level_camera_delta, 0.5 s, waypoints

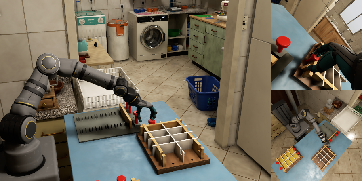R 38 655 1208, 6 100 2, 96 -6 29, 42, tips 13 12 105, 20 66 105, 5 66 104. Base. Camera 752, -1 39 92, 100 2 0

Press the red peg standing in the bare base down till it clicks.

R499489499499500502499t500500500i500499500m501500501 B500500500
